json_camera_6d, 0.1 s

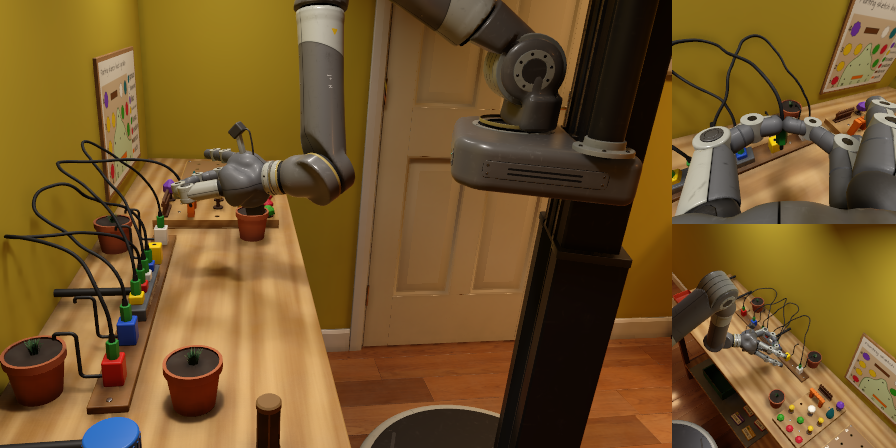R -281 -73 1008, -94 4 33, 30 -36 88, 0, tips 0 -14 158, 30 110 168, 0 8 161, -30 109 169. Camera 481, 6 -93 -35
{"arm": {"position": [-0.281, -0.073, 1.008], "rotation": [-0.152, -0.933, -0.326, 0.300, -0.358, 0.884], "gripper": 0.000, "thumb": [0.000, -0.014, 0.158], "index": [0.030, 0.110, 0.168], "middle": [0.000, 0.008, 0.161], "ring": [-0.030, 0.109, 0.169]}}

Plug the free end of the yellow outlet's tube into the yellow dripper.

{"arm": {"position": [-0.330, -0.060, 1.027], "rotation": [-0.003, -0.941, -0.340, 0.190, -0.334, 0.923], "gripper": 0.000, "thumb": [0.000, 0.001, 0.149], "index": [0.030, 0.108, 0.169], "middle": [0.000, -0.015, 0.145], "ring": [-0.030, 0.108, 0.170]}}
